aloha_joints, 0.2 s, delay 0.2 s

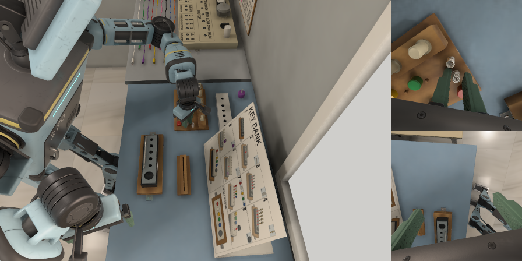R joints 138 68 -85 119 -70 108 -66, 394 -331 305, 0 -1 -100, -87 -50 0, 110. L joints 95 42 -82 106 74 -88 33, 474 190 31, 0 0 -100, -51 -86 0, 19. Torso joints 416. Base. Camera 609 -436 920, -9 55 -83, 98 19 2
[1.655, 0.727, -1.436, 1.850, 1.284, -1.544, 0.576, 0.17, 2.400, 1.182, -1.481, 2.071, -1.227, 1.887, -1.148, 1.00, 0.416, 0.000, 0.000, 0.000]

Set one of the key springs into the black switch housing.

[1.653, 0.727, -1.437, 1.850, 1.281, -1.542, 0.575, 0.00, 2.400, 1.183, -1.481, 2.071, -1.227, 1.887, -1.148, 1.00, 0.416, 0.000, 0.000, 0.000]
